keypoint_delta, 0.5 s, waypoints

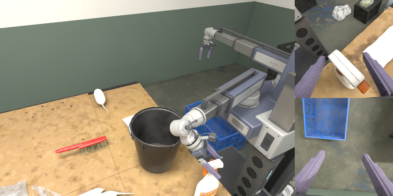R 524 761 1676, 0 100 0, -91 0 -42, 80. L 286 692 481, 68 71 -20, -29 0 -96, 80. Camera 1705, 0 59 81, 100 0 0

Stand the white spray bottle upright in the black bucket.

R500506500 L499505500512499539489499462
